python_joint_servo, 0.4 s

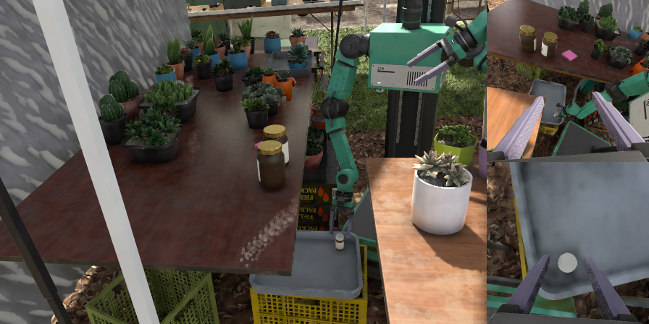R joints 10 20 -76 48 -13 -25 -95, 346 -148 346, 35 2 -93, 6 -100 0, 60. L joints 38 61 -5 124 -66 83 2, 333 82 1026, 20 -78 -59, -83 -46 32, 80. Torso joints 608. Camera 1686 333 1443, -73 -50 -47, -52 85 -10
right.servo_j([0.172, 0.342, -1.319, 0.834, -0.228, -0.442, -1.663])
right.gripper.move(0.060)
left.servo_j([0.670, 1.072, -0.085, 2.171, -1.146, 1.451, 0.034])
left.gripper.move(0.080)
torso.move(0.608)

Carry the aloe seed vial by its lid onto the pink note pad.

right.servo_j([0.181, 0.248, -1.298, 0.636, -0.333, -0.343, -1.583])
